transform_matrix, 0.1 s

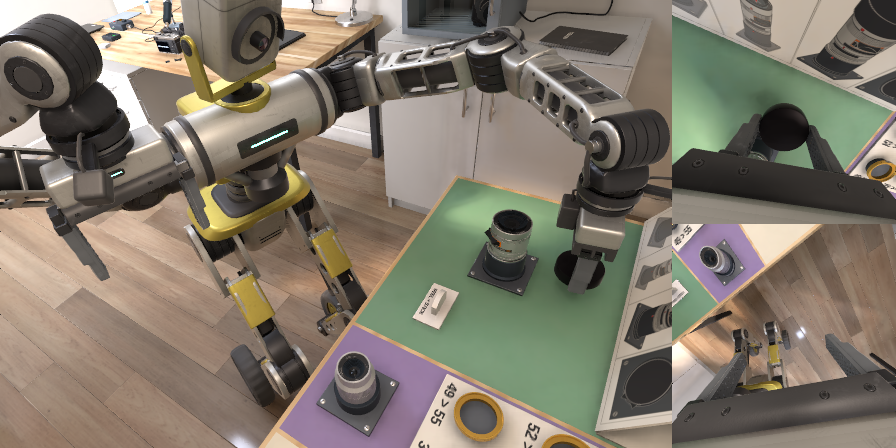R 315 -251 1055, 0 0 -100, 0 -100 0, 110. L 577 226 876, 0 0 -100, 49 -87 0, 62. Base. Camera 751 -255 1376, -65 37 -66, 58 81 -12
right matrix: 1.000 0.000 0.000 0.315 0.000 -1.000 0.002 -0.251 0.000 -0.002 -1.000 1.055; gripper: 0.110
left matrix: 0.871 0.491 0.002 0.577 0.491 -0.871 0.000 0.226 0.001 0.001 -1.000 0.876; gripper: 0.062
base: 0.000 0.000 0.000

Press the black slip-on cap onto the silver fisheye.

right matrix: 1.000 0.000 0.000 0.315 0.000 -1.000 0.002 -0.252 0.000 -0.002 -1.000 1.055
left matrix: 0.872 0.490 0.000 0.572 0.490 -0.872 0.001 0.224 0.000 -0.001 -1.000 0.924; gripper: 0.046
